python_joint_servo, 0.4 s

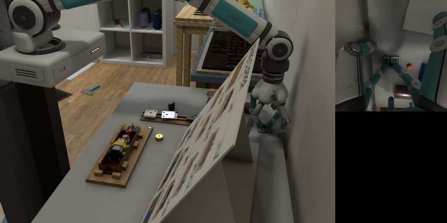R joints -11 65 55 0 59 -128, 755 130 822, 0 0 -100, -75 66 0, 112, tips 0 -64 147, 112 -36 129, 8 10 148, -68 94 130, -12 -4 148. Torso joints 670. Base. Camera 770 -790 1364, -30 81 -50, 94 34 0
arm.servo_j([-0.184, 1.140, 0.968, 0.000, 1.031, -2.233])
arm.gripper.move(0.112)
arm.move_thumb(0.000, -0.064, 0.147)
arm.move_index(0.112, -0.036, 0.129)
arm.move_middle(0.008, 0.010, 0.148)
arm.move_ring(-0.068, 0.094, 0.130)
arm.move_little(-0.012, -0.004, 0.148)
torso.move(0.670)
base.move(0.000, 0.000, 0.000)

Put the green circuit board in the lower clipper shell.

arm.servo_j([-0.186, 1.125, 0.979, 0.000, 1.036, -2.226])
arm.gripper.move(0.097)
arm.move_index(0.112, -0.036, 0.130)
arm.move_middle(0.002, 0.006, 0.145)
arm.move_ring(-0.069, 0.095, 0.129)
arm.move_little(-0.006, -0.001, 0.146)
